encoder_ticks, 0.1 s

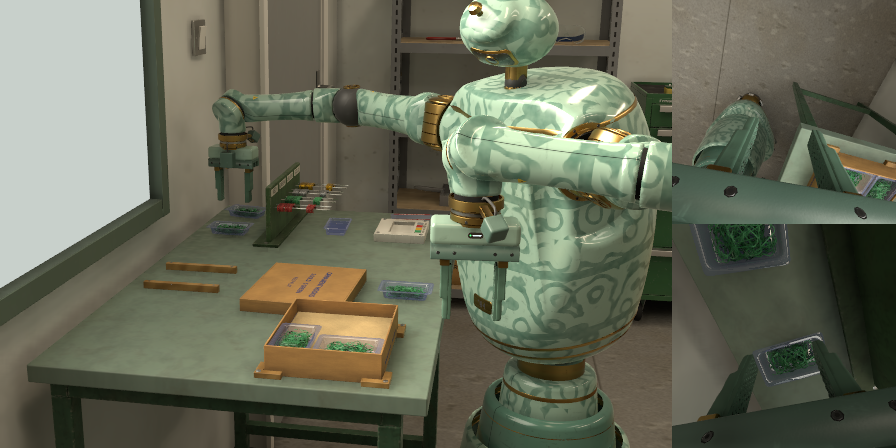R joints 109 82 -102 51 -119 104 -114, 406 -720 881, -1 -1 -100, -78 63 0, 59. L joints 138 77 -115 125 -116 114 -110, 402 350 962, -1 -1 -100, 87 -49 0, 54. Torso joints 228. Base. Camera 989 1286 1367, -38 -89 -26, -92 39 0
3286,2977,892,2630,697,3231,748,59,3616,2930,739,3475,727,3346,796,54,228,0,0,2048

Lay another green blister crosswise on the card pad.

3287,2978,892,2632,697,3232,748,60,3616,2930,739,3476,726,3347,796,54,228,-9,-38,2031
